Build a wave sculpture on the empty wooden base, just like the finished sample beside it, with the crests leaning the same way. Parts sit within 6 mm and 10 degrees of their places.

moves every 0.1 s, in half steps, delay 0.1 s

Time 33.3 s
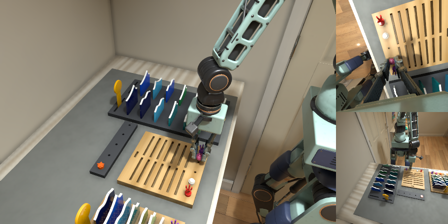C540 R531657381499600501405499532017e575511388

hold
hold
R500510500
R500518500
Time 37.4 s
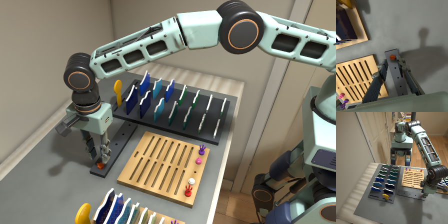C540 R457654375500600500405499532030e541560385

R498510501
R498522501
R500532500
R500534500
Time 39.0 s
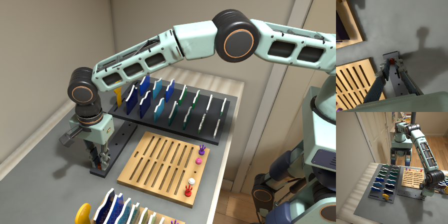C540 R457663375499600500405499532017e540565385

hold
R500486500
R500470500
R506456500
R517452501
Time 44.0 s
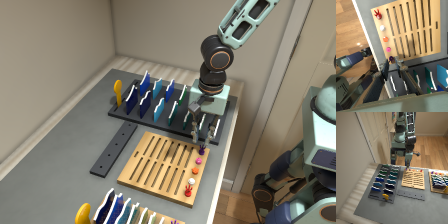C540 R533647391499600500405499532022e584506393

R524506604
R524506606e509500552
R524506604
R526506605
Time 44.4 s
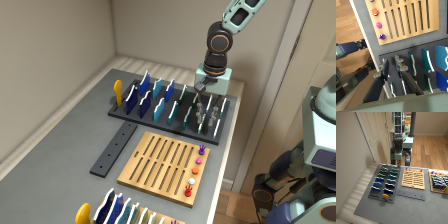C540 R539648414499600500405499532022e587505403

R524506606
R524506606
R523506600
R523506596
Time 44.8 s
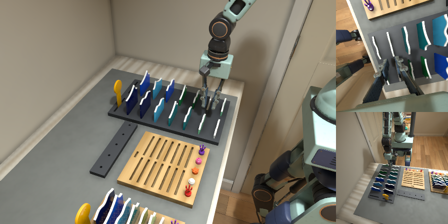C540 R545649437499600500405499532022e589506415

R519508582
R516514562
R508518531
R502518512
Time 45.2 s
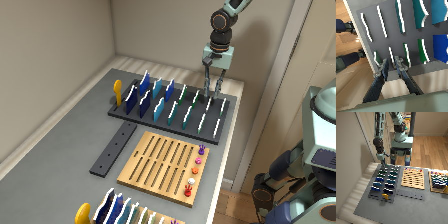C540 R549652453499600500405499532022e589509424

R499510503
hold
hold
R500516500
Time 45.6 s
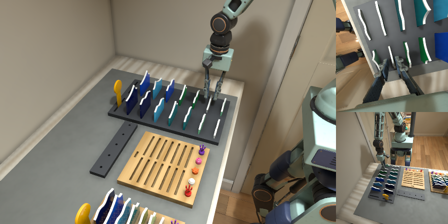C540 R549654454500600501405499532022e588511425

R500530500
R500532500
R500524500
R500512500
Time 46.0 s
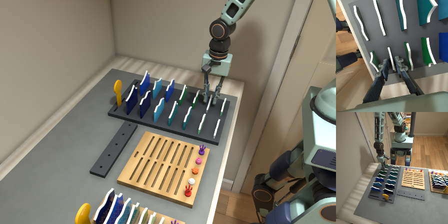C540 R549659454500600500405500532022e585513427

hold
R500500500
R500500500500500500478
hold
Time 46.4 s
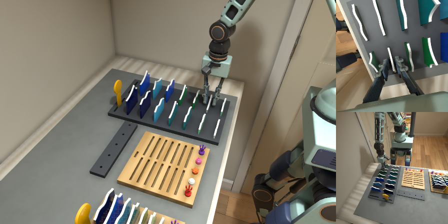C540 R549660454499600501405499532022e584514428

hold
hold
hold
hold
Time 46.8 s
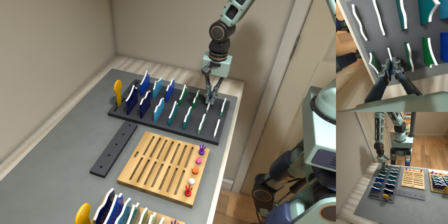C540 R549660454500600501405499532005e584514428

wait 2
R500486500
R499470498
R499448496
R497436491e542466474
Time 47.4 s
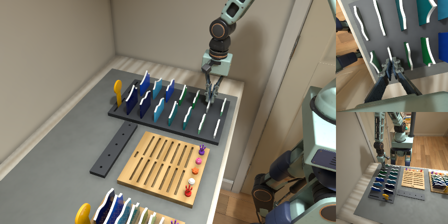C540 R549657454499600501405499532005e586512427

R492442475
R486458456
R477474432
R471486413
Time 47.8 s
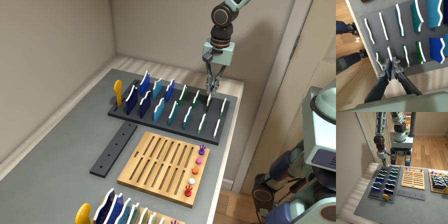C540 R547645449499600501405499532005e593506419

R465496402
R463504396
R465510394
R465510396
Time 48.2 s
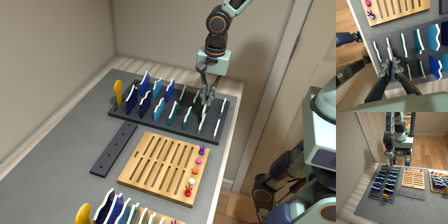C540 R539644428500600501405499532005e590504410

R463510396
R463510394
R465510394
R463510396e472514465
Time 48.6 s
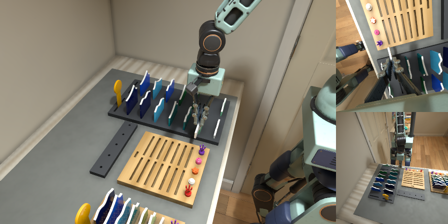C540 R531646405500600501405500532005e584506400

R463512394
R463510396
R465510396
R467510401
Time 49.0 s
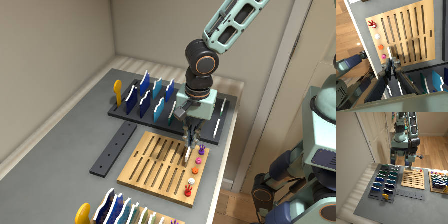C540 R523648382500600501405500532005e577510391

R471514419
R478516440
R487518468
R496520489
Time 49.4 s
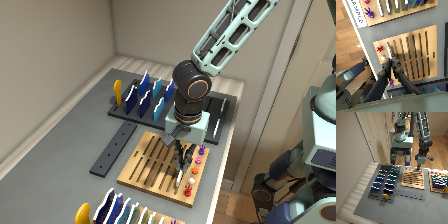C540 R517651364500600501405500532005e571515382

R499512498
hold
hold
R500502500
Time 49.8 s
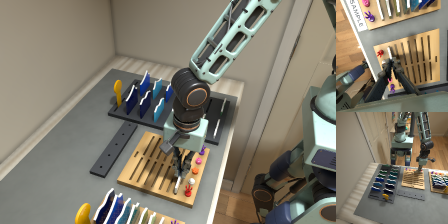C540 R516654362499600500405499532005e570517381

R498508501
R498512501
R500514500
R500516500
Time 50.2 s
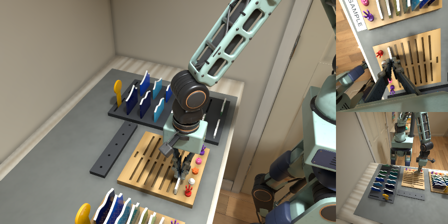C540 R516656362500600500405500532005e569517380

R501520502
R501514502
hold
hold
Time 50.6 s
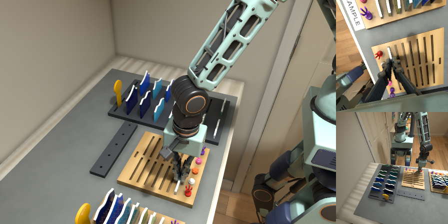C540 R516659363499600500405499532005e567519380

R500502500500500500510
R500502500500500500506
hold
hold
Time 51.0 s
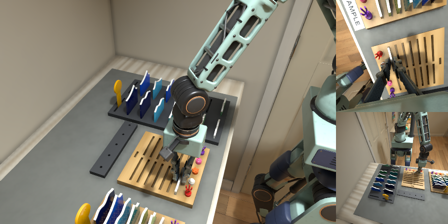C540 R516659363499600500405499532012e567519380

R500492500
R500482500
R503468501
R504456507
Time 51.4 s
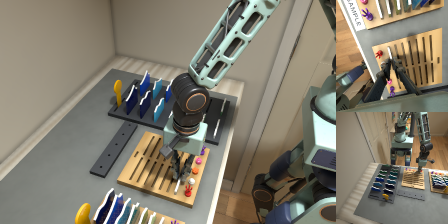C540 R516656363499600500405499532012e568518380

R513456521
R526466540
R535480560500500500510e532472538
R544492576
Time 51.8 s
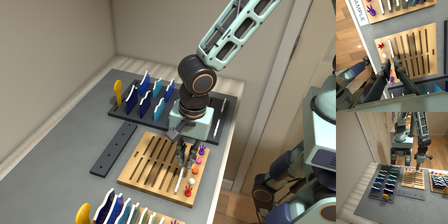C540 R520648369499600500405499532012e575512383

R551502584
R552504586
R552504588
R552504588
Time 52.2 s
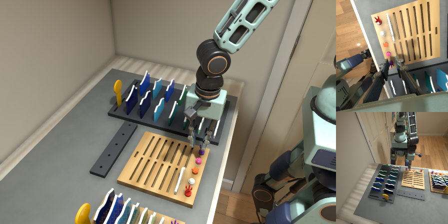C540 R531648387499600500405499532022e582507392

R552504586
R552504588
R552506586
R547510579
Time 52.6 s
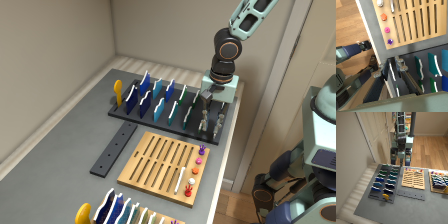C540 R543649406499600500405499532022e588504401

R540520565
R528530546
R518532528
R506528513
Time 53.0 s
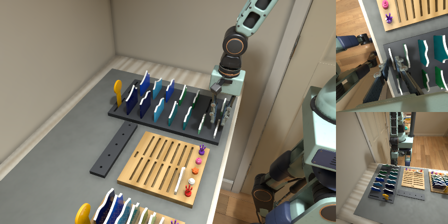C540 R551654419499600500405499532022e589505408

R501516502
R500506500
hold
R500500500
hold
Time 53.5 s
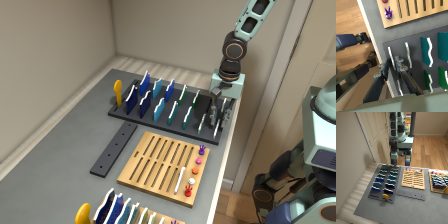C540 R551657420499600500405499532022e585507410

R500506500
R500518500
R498526501
R500524500
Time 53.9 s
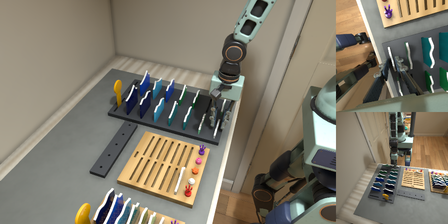C540 R551660420499600501405499532022e584508410

R499516498
hold
hold
hold
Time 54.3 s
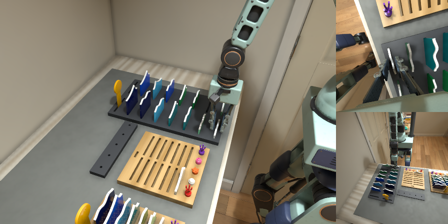C540 R551663420499600501405499532022e580510411

R501500502500500500478
hold
R500500500
hold
hold
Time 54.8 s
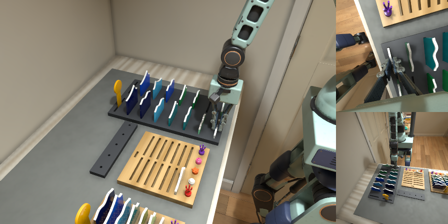C540 R551663420499600501405499532006e580510411

hold
hold
hold
R500488500
R500474500
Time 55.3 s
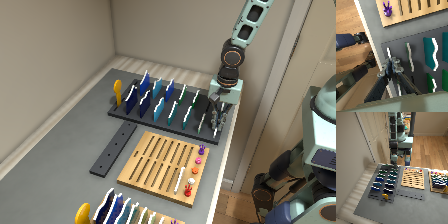C540 R551663420499600501405499532005e580510411

R499458498e540476495
R496450493
R486448484
R475452470
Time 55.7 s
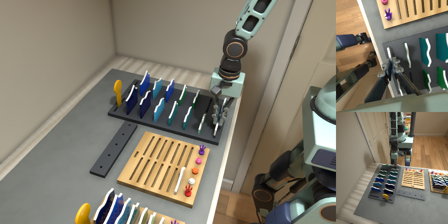C540 R551654419499600501405499532005e588505409

R465462457
R456474445
R446484434
R442492427
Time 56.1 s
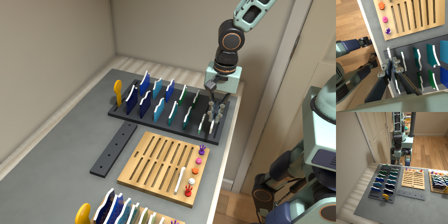C540 R544646410499600501405499532005e592502403

R442500427
R446506432
R453516440
R463528451
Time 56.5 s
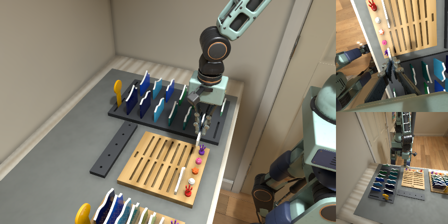C540 R531645394500600501405499532005e584506396

R474540466
R485544480
R492536490
R497524499
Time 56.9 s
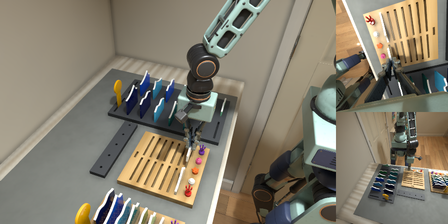C540 R525653386500600500405500532005e575511393

R501512502
hold
hold
hold
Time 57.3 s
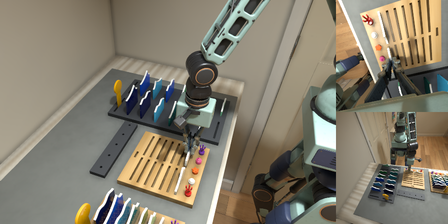C540 R525656386499600500405499532005e573513392

R500502500
R500506500e496504508
R500512500
R501514502
R502518499
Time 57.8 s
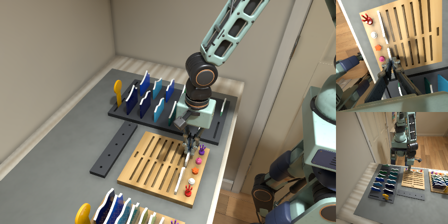C540 R525658386499600500405499532005e572514393

R502520499
R500514500
R500504500
hold
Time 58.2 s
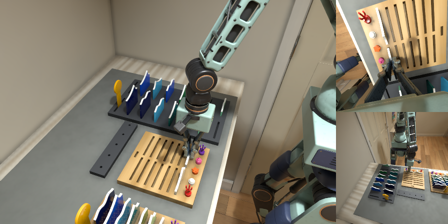C540 R525661386499600500405499532005e570516393

hold
R500502500500500500510
R500502500500500500506
hold
R500500500
